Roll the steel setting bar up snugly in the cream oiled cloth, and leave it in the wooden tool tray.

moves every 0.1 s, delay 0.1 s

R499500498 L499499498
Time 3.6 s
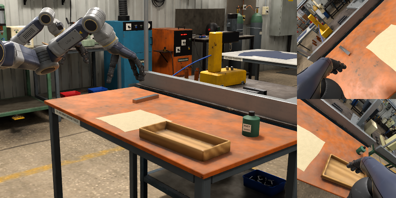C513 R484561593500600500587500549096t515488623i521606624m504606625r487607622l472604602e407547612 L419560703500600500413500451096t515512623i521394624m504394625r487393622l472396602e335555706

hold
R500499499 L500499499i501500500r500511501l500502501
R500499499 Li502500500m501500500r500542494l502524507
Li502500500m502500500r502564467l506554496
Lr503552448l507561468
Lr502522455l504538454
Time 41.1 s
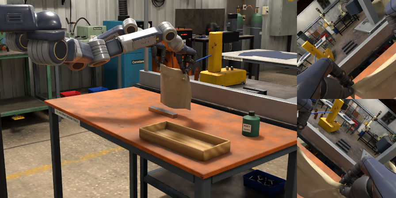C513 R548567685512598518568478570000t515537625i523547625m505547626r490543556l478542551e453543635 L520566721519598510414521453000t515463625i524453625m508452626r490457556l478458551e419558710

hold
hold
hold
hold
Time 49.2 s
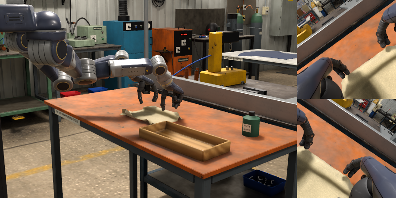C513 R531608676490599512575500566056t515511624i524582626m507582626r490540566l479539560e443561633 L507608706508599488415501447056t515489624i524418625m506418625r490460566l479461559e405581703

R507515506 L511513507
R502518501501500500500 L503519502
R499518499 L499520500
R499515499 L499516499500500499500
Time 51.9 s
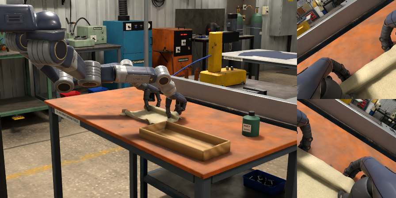C513 R534618678490598514576498565027t515526625i523568625m506567625r490540566l479539560e446563631 L511618708511598486416502446028t515477625i525435627m507433625r490460566l479461559e406583701

Rt500507499 Lm500505500
Rt500507499 Lt500491498i500507498m500502499
Rt500503499 Lt501481495i499511497m500506497r500500498l500500498
Rt501512497i500496499m500496499r500500499l500500499 Lt502472492i498515496m499509496r500500497
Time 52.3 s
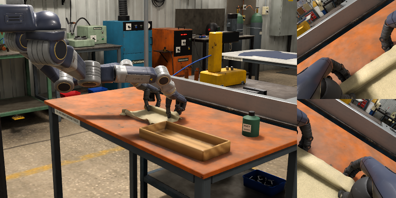C513 R533618678489598514576499565026t515527625i524570625m506568625r490540566l479539560e446563631 L511618708511598486416502446026t515477625i524435626m506436625r490460566l479461559e406583701

Rt502521493i499491498m500492497r500500497l500500497 Lt502470490i497516495m499511495l501500497
Rt503527490i499488497m499489496l501500497 Lt502471491r500500497
Rr500500497 L500501499r500500497l501499498
Rr500500497l501501497 Ll500500498
Lm500510496r500500497l500500498
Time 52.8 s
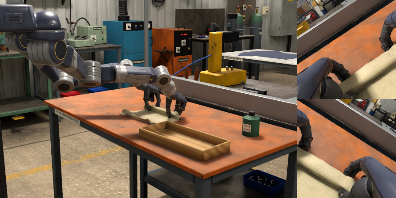C513 R533618678490598514576499565024t515529624i524569625m506568624r490540563l479539557e446563631 L511618708510598486416501446025t515475625i524435626m506436625r490460561l479460555e406583701

Rr500500497 Ll500500498
Rr500500497l500500498 Lr500499497l500499498
Rl500500498 Ll500499498
Rr500501498l500500498 Lr500499498
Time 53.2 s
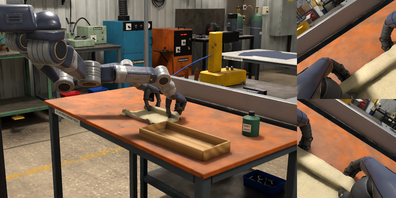C513 R533618678490598514576498565024t515529624i524569625m506568624r491540559l479540553e446563631 L511618708510598486416501446025t515475625i524435626m506436625r490460558l479460553e406583701

Rl500501498 Lr500499498l500499499
Rr499501499 Ll500499499
Rr499501499 Lr499499499
R499492499l500501499 L499492499r499498499
R499476499r500501499 L499477499
R501460500r500501499 L501461500e508486510
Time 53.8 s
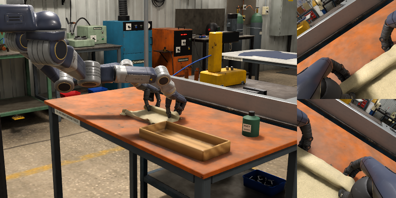C513 R533617678489598514576499565024t515530624i524569625m506569625r490541557l478541551e446562632 L511617708510599486416500446025t515475625i524435626m506436625r490458556l478459551e406582701

R501454500 L500453500e511481511
R502452502r500502499 L501451501e514478510
R506449504 L506449504e517474510
R509445505500501500500 L509448506e520470509
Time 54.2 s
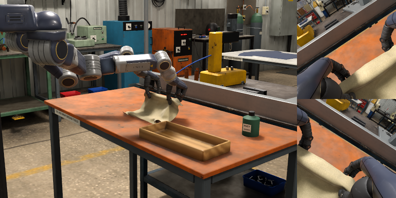C513 R534600679489598514576499565024t515530624i524569625m506569625r490542556l478542551e446556634 L512600709510599486416501446025t515475625i524435626m506436625r490457556l478459551e410576705

R509444506 L509446506e520467507
R506449504 L506450504500501500500e517469505
R502457502m500488496 L502458502e513474504
R495477496 L495477496
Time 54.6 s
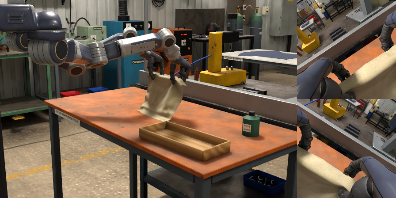C513 R538578682489598514576499565024t515530624i524570625m506569625r490543556l478542550e451543635 L516578712510598486416501446025t515475625i524435626m506436625r490457556l478459551e417563709

R484503488 L484503488
R475520482t502524492 L475521482
R470524478 L470525479
R468527476e468524502 L468526476
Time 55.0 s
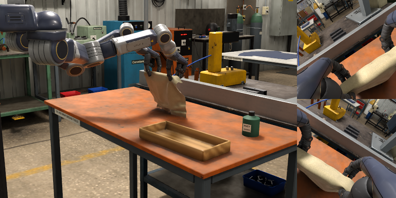C513 R532577678490598514576499565024t515530624i524570625m506569625r490543556l478542550e445546637 L510577708510599486416501446025t515475625i524435626m506436625r490457556l478459551e414566709

R468531476t502524491e468523500 L468530475
R469533476e470525496 L469533476
R470534476e471526493 L470533477
R470534477e471525491 L470533477
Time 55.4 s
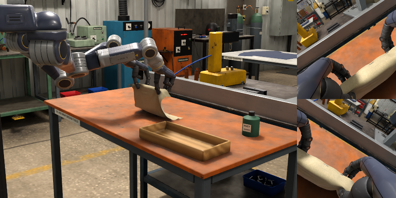C513 R519591668490598514576498564024t515531624i524570625m506569626r490543556l478542550e430557637 L496591698511598486416502446024t515475625i524435626m506436625r490457556l478459551e402581705

R470533477e472525488 L470534477
R470532476e472524486 L470533477
R470532477e472523484 L471531478
R473528480e475519484 L474527480
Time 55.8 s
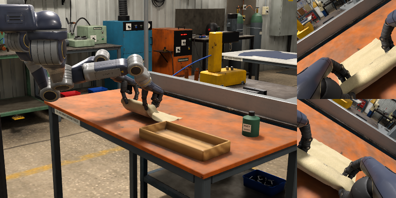C513 R505606658490598514576498565024t515531624i524570625m506569626r490543556l478542550e416568632 L483606689511598486416501446024t516475625i524435626m506436625r490457556l478459551e388594695

R478521483e480514486 L478521482
R483514486e485510489 L482514486
R487509489e489506493 L486508489
R491504492 L491504493
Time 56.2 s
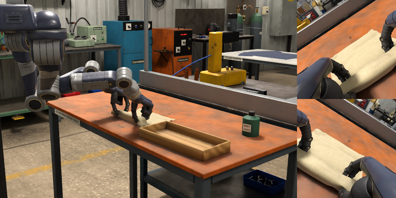C513 R495616651490598514576498565024t515531624i524570625m506569626r490543556l478542550e406575625 L473616681511598486416501446025t516475625i524435626m506436625r490457556l478459551e376602682

hold
hold
L499499499
hold
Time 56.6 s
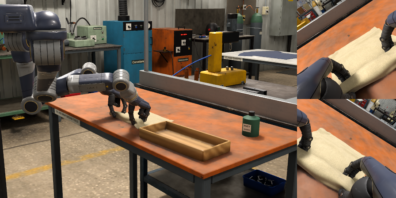C513 R493618649489598514576499565024t516531624i524570625m506569626r490543556l478542550e404576624 L471618680510598486416501446024t516475625i524435626m506436625r490457556l478459551e374603679

hold
hold
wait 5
R499501499t502522493i498489497m500489496r500500501l500500501 L499500499t501474492i498514496m500509496
Rt500508497i499497499m500498498r500500503 Lt500488496i500503498m500499498r500501504l501501503
